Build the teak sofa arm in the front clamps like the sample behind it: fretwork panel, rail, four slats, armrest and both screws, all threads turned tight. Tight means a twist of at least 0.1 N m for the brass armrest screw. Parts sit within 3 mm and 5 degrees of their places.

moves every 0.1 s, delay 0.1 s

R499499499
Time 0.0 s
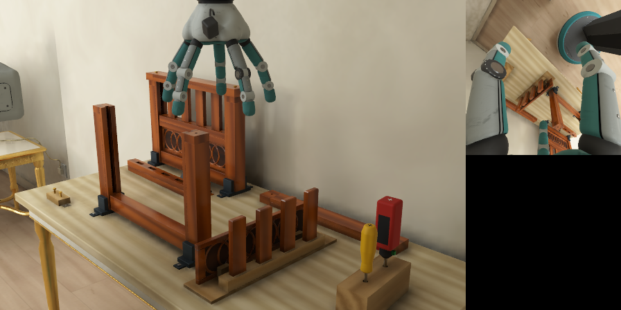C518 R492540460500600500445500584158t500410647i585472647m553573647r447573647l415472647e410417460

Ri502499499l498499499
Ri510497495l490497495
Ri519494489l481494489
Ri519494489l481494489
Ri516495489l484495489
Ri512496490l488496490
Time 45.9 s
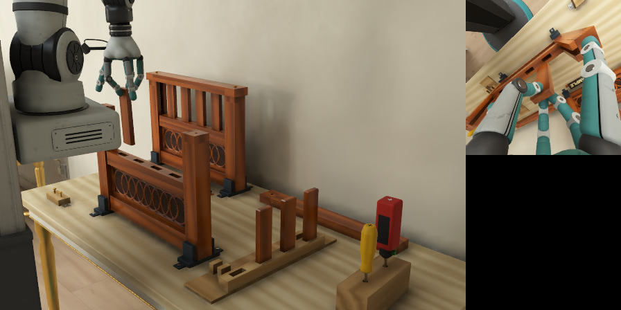C518 R420566611501600499574500567008t500486645i593470644m506510646r494510645l405469643e406443530

R496513501
R501508499
R501502499500500501500
hold
hold
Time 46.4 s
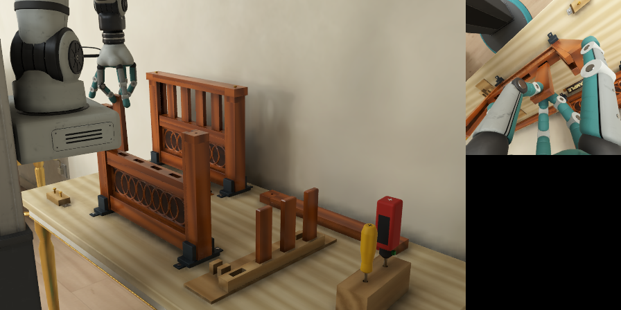C518 R417570612500600500574500568008t500486645i593470644m506509646r494510645l405469643e407443533

hold
Rm491474481r509476483
R501499498
hold
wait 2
R501504500
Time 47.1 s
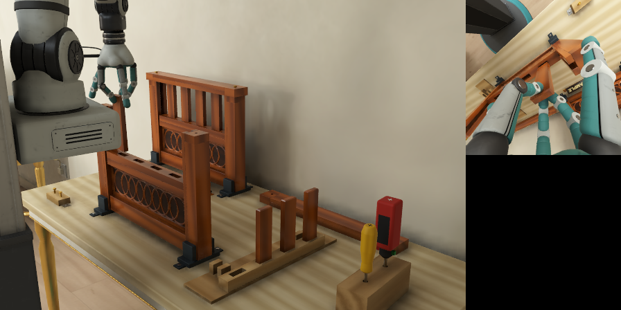C518 R418570612500600500574500568008t500486645i593470644m506509646r494510645l405469643e407443533

R502509500499501501500
R502512500
R501512499
R501512498r508476483
R500510498
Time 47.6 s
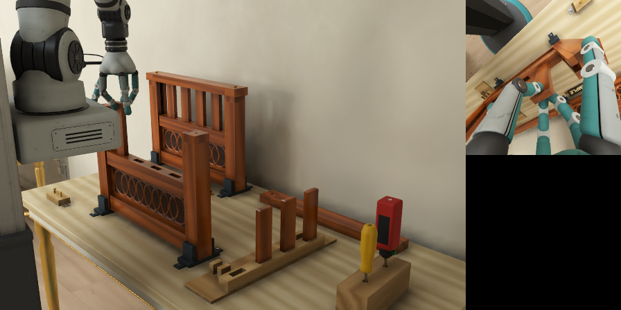C518 R418576612499600499574501567008t500486645i593470644m506509646r493510645l405469643e408444539

R500505499
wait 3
Rt500516490i500501500m494487492r505488493l498499499
Rt500501500i499500500m500499500r500499500l499500500
Rt500499500i500501500m501500500r499500500
Ri500501500m501500500r499500500
Rt500500499m501500499r499500499
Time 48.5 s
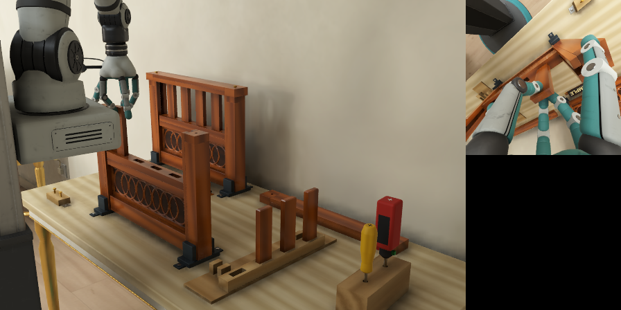C518 R418578612499600499574501567012t500484646i593468643m507511647r493511646l406470644e408445540

Rt500500499i501500500m501501499r499501499l498499499
Rt500495499i504500498m504505499r496505499l495498496
Rt500493500i512498492m506508500r494507500l490497493
Rt500493501i513498491m506507501l487496491
R500497499t500497501i513497491m503504501r497504501
R501488498t500501501i510497492m501501501r499501501l492497493
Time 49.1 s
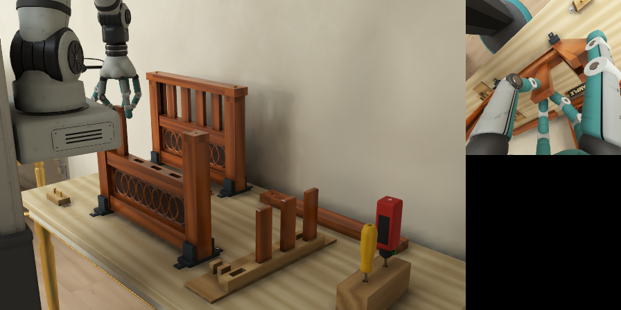C518 R418578612499600499574501567029t500477646i604466636m513518646r487517646l396466637e408445540

R505480495l494498494
R518482483i503499497l493498494
R531490471500501500500l493498493
R532495471500508500500l494498494
R527497476500515500500i502499498
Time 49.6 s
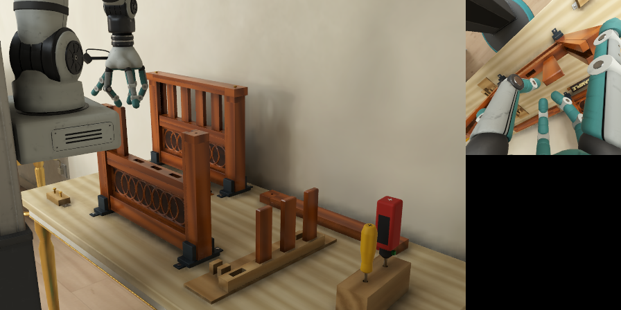C518 R428571604499600499576501565028t500478647i611464631m513518647r487518646l390465632e408442528

R525498478499518499500i503499497
R526499477499518499500
R528499475500519499500
R530498472500519499500
R533498470500518500500
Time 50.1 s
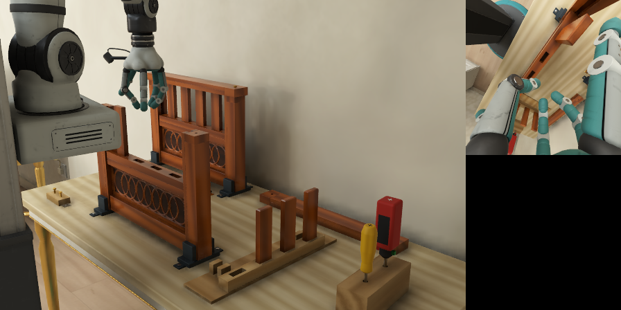C518 R442570591499600499593501536028t500478647i612464630m513518647r487518646l390465632e407442522

R535499469500518500500
R537499467499519499500
R539499465499519499500
R540499465500518499500
R540499465500518499500
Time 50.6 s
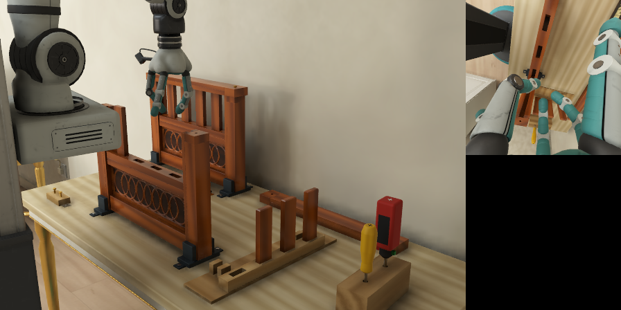C518 R463570574499600500600501501028t500478647i612464630m513518647r487518646l390465632e408442520

R540499465499518499500
R540500465499519499500
R538501466499519499500
R536503468499518499500
R534506470499518499500
